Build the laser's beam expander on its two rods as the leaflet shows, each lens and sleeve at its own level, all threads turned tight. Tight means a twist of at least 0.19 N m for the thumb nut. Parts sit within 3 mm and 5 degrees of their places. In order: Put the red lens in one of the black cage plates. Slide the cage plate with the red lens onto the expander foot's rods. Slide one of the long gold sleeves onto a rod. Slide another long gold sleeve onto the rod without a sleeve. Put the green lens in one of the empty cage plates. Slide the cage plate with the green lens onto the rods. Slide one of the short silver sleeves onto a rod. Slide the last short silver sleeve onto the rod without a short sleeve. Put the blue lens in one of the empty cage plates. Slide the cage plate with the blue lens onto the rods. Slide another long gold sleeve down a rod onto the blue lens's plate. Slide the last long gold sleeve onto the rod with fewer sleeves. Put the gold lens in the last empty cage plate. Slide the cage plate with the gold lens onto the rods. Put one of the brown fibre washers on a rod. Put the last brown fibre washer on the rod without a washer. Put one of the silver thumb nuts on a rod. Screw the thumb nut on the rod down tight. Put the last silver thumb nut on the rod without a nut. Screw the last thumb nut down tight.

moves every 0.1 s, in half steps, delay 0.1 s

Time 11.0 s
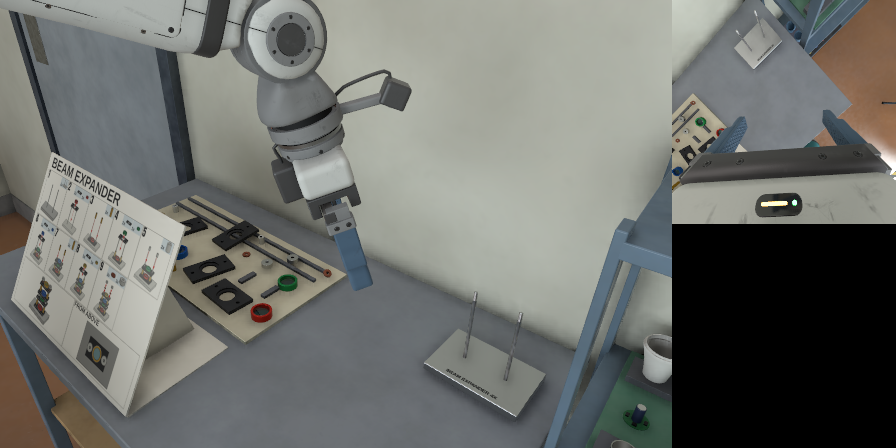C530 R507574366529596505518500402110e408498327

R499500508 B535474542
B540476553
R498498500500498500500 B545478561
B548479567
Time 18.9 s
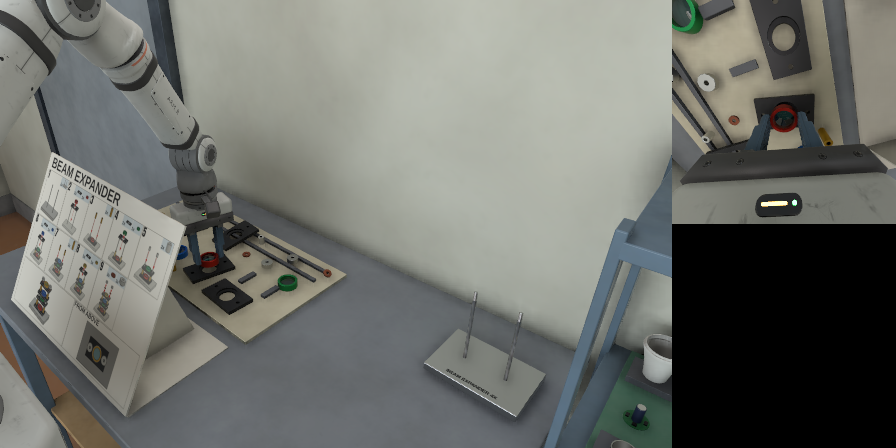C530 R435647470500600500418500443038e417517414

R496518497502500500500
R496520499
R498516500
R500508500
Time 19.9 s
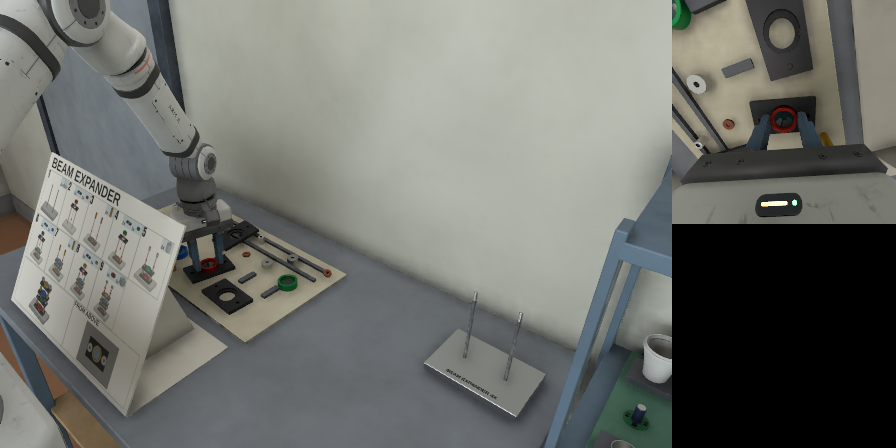C530 R434651470500600501418500443038e417519416

R500498500500500500540
R500498500500500500540
R500500500500500500537
hold
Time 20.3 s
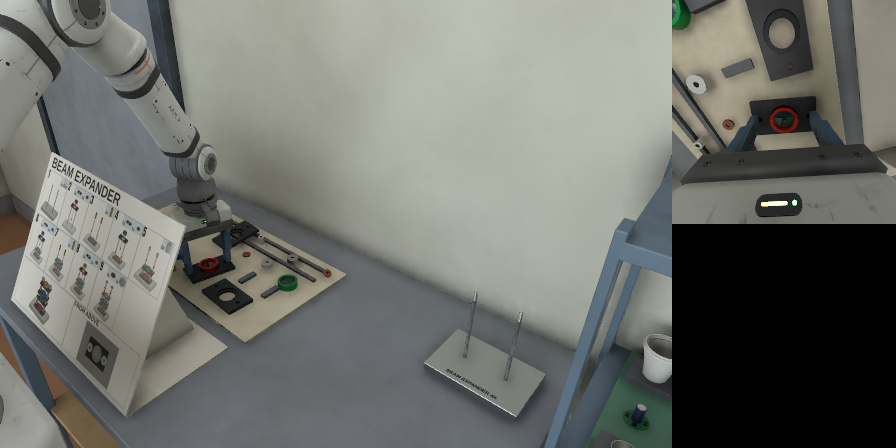C530 R434651470500600500418500443078e417519416

hold
hold
hold
hold
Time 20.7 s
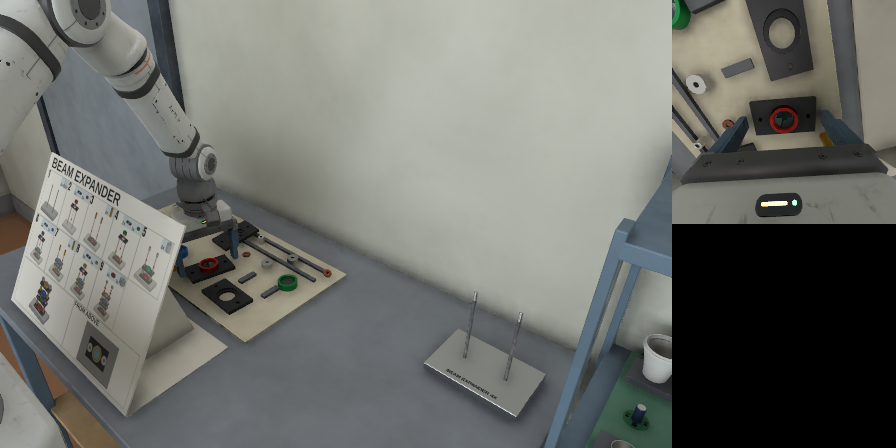C530 R434651470500600500418500443106e417519416

R500500500493500495500
R500502498480500487500
R500504498471500479500
R502506500467500477500
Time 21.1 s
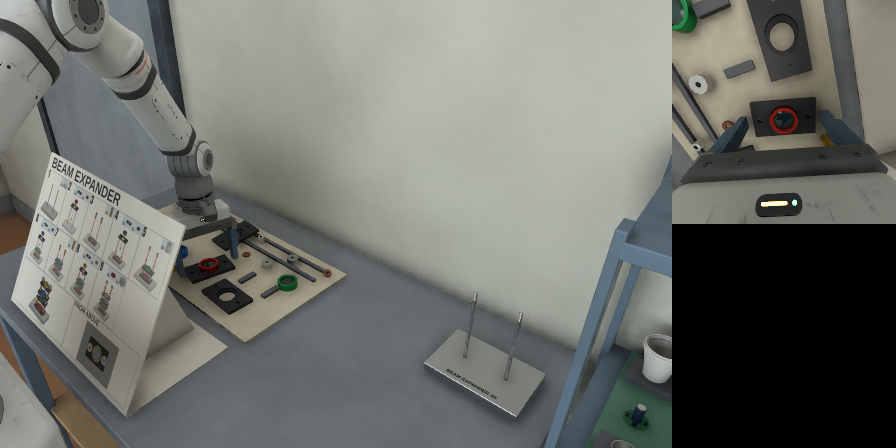C530 R434652469506599491418500443106e416521417

R502504498467500477500
R502504498469500477500
R500502498477500482500
R500502500487500492500
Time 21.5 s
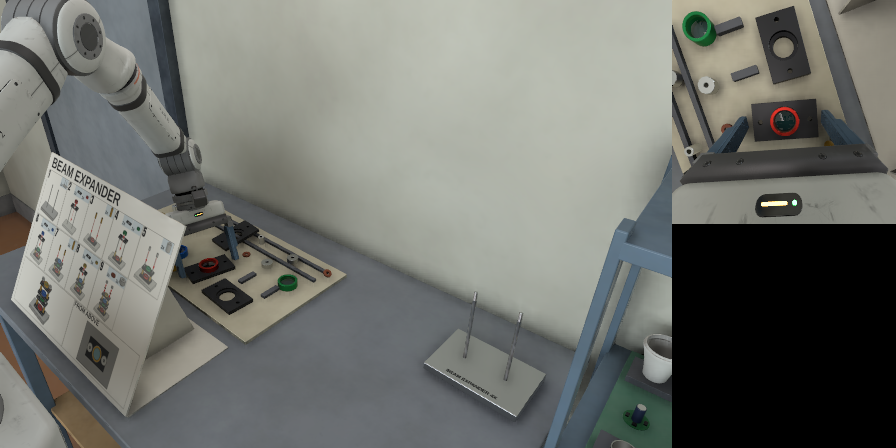C530 R435653469521593471418501443106e410530424

R500500500496500497500
hold
R500500500500500500460
R500500498500500500460
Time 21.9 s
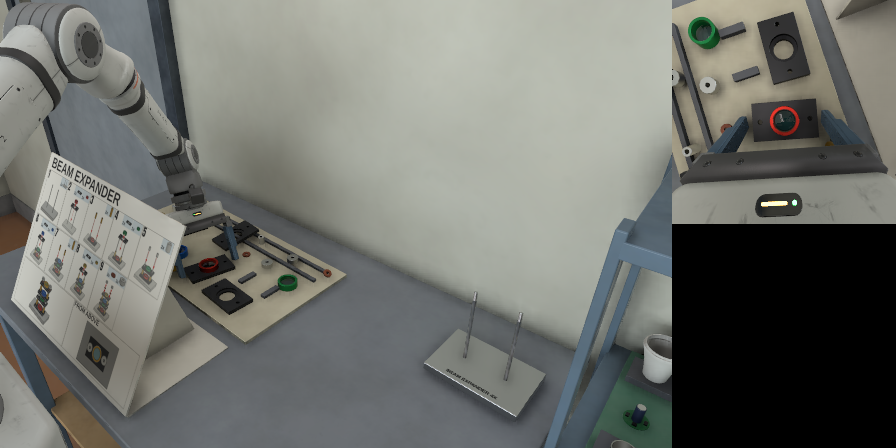C530 R435653469524591466418501443106e409533426

R500500498500500500460
R500498500500500500460
R500498500500500500490
R500498500500500500490
R500498500500500500490
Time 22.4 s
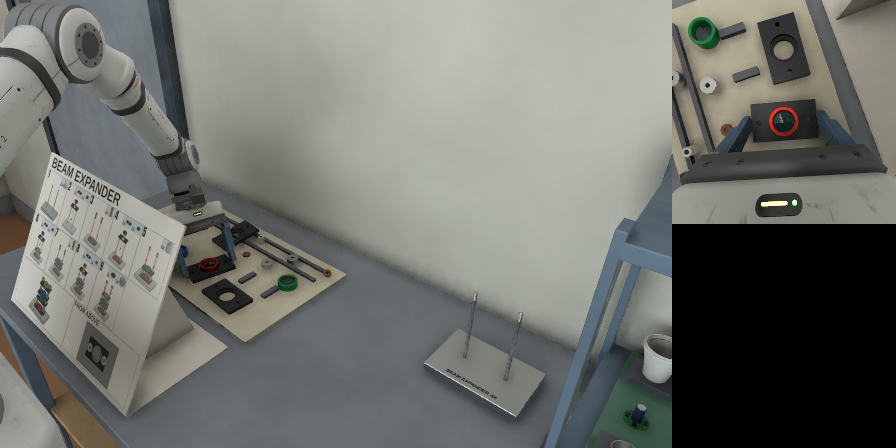C530 R435653469524591466418501443094e409533426

hold
R500500500
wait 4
R509480493500496500500
R525462486500488500500
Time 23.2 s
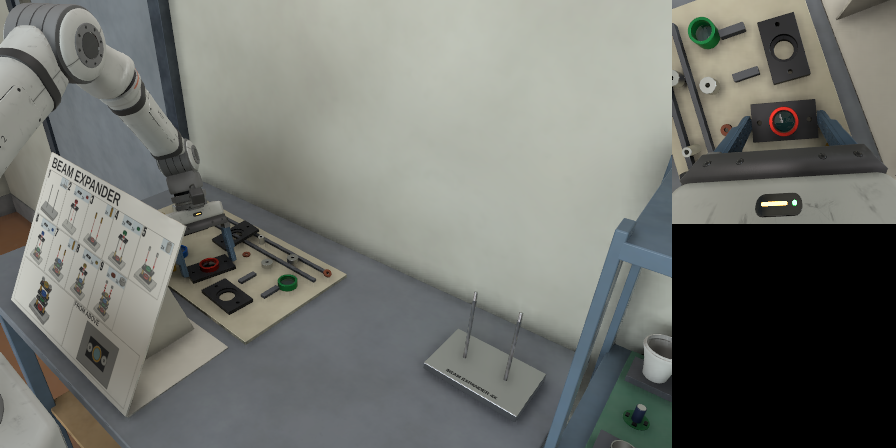C530 R435653469524591466418500443094e409533426

R553458470500478500500
R578464456500468500500
R591468450500464502500
R591466448500462500500
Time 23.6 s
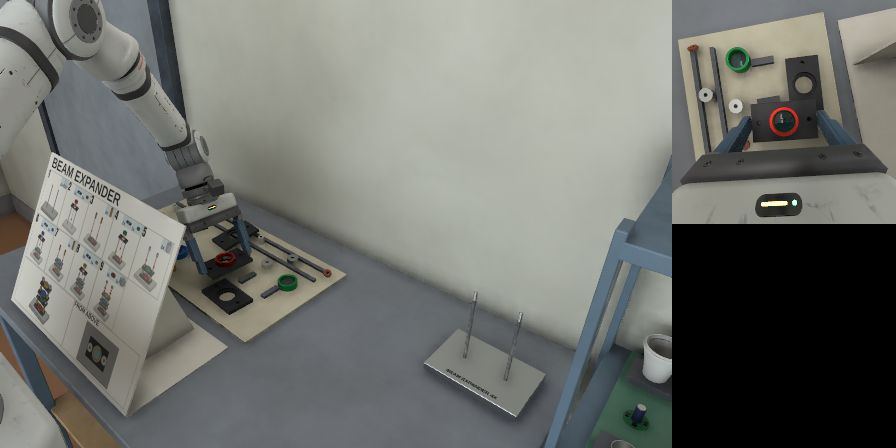C530 R445646463529591470427501431094e413524420

R591466448500462500500
R591468450498462500500
R593468450498462500500
R591468448500462500500
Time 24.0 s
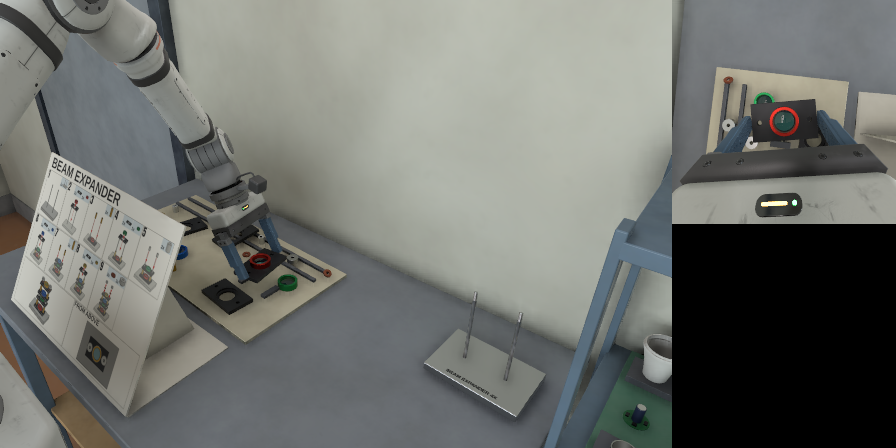C530 R468638451537591480453500412094e422514410

R591468448500462500500
R591468448500462500500
R593468450500462500500
R591468450500462500500
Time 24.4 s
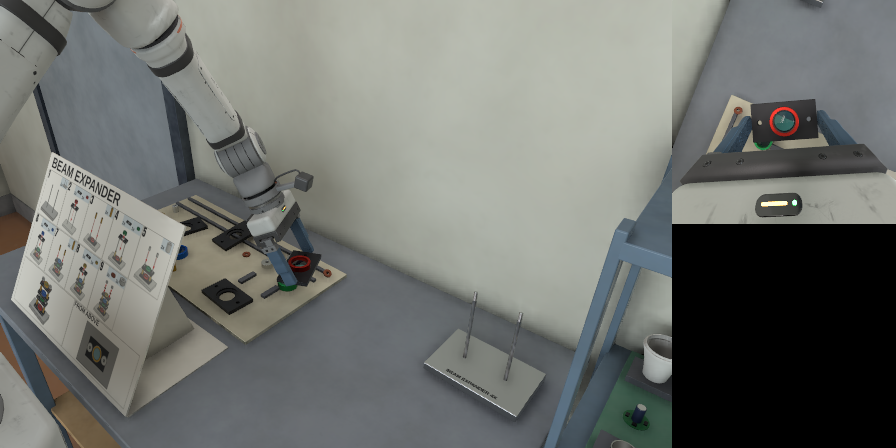C530 R488631440541591492480500402094e431507398

R591468450500462500500
R589468451500464498500
R573474459500470498500
R556480468500476500500
